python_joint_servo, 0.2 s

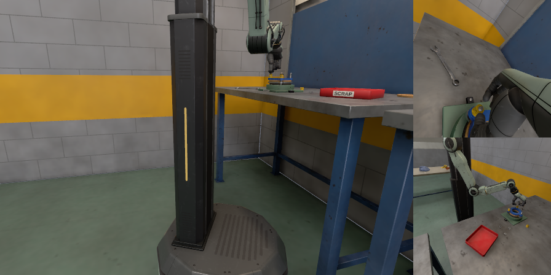R joints -78 19 95 1 -77 -2, 183 607 962, 1 -1 -100, 16 99 0, 17, tips 22 31 129, 23 82 130, 8 53 90, -13 49 79. Torso joints 746. Base. Camera 141 -896 942, -23 94 -26, 97 24 1
arm.servo_j([-1.366, 0.327, 1.665, 0.020, -1.350, -0.044])
arm.gripper.move(0.017)
arm.move_thumb(0.022, 0.031, 0.129)
arm.move_index(0.023, 0.082, 0.130)
arm.move_middle(0.008, 0.053, 0.090)
arm.move_ring(-0.013, 0.049, 0.079)
torso.move(0.746)
base.move(0.000, 0.000, 0.000)

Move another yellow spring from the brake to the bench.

arm.servo_j([-1.365, 0.317, 1.635, 0.024, -1.309, -0.044])
arm.move_thumb(0.022, 0.031, 0.128)
arm.move_index(0.023, 0.083, 0.131)
arm.move_middle(0.008, 0.053, 0.089)
arm.move_ring(-0.013, 0.049, 0.080)
